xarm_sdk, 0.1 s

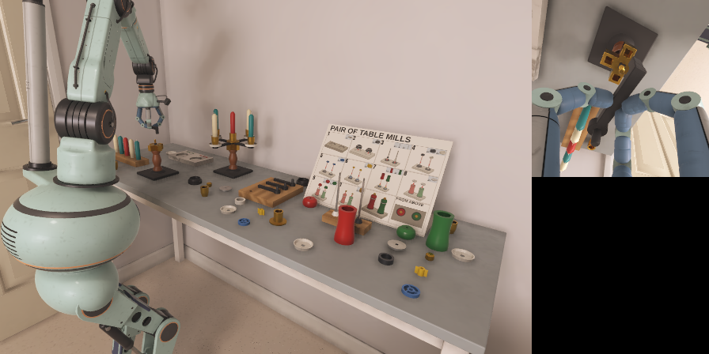R 335 277 202, 1 -2 -100, -100 8 -1, 8, tips 0 -17 133, 6 7 130, -6 7 131. Base. Camera -415 -940 475, 74 58 -33, 63 -78 3
arm.set_servo_cartesian([334.7, 276.7, 202.2, -179.6, -0.8, -94.7])
arm.set_gripper_position(45)
arm.move_thumb(0.0, -16.7, 132.6)
arm.move_index(6.5, 7.0, 130.0)
arm.move_middle(-5.9, 6.9, 130.5)
base.move(0.0, 0.0, 0.0)

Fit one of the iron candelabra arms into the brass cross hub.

arm.set_servo_cartesian([334.2, 317.1, 181.2, -179.6, -0.1, -89.7])
arm.set_gripper_position(0)
arm.move_thumb(0.0, -5.1, 125.5)
arm.move_index(-1.4, -1.4, 121.9)
arm.move_middle(2.8, -1.5, 121.6)
base.move(-0.1, 0.1, 0.0)
